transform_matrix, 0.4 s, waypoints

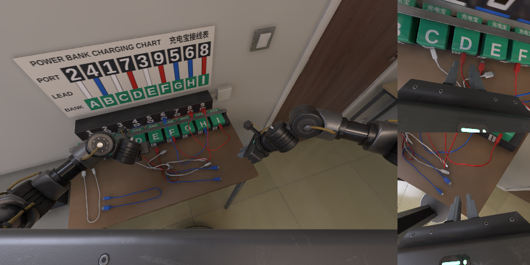R 456 -174 127, 21 36 -91, 86 -51 0, 14. L 499 261 73, 49 13 -86, 28 -96 1, 25. Base. Head 0 56. Camera 122 0 771, 56 0 -83, 0 -100 0
right matrix: 0.462 0.861 0.211 0.456 0.784 -0.508 0.356 -0.174 0.414 0.001 -0.910 0.127; gripper: 0.014
left matrix: 0.827 0.275 0.490 0.499 0.242 -0.961 0.132 0.261 0.507 0.009 -0.862 0.073; gripper: 0.025
base: 0.000 0.000 0.000
head: 0.002 0.978

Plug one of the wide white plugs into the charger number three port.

right matrix: 0.076 0.997 0.024 0.478 0.963 -0.080 0.257 -0.110 0.258 0.004 -0.966 0.066
left matrix: 0.868 -0.186 0.460 0.485 -0.143 -0.982 -0.128 0.228 0.475 0.045 -0.879 0.081
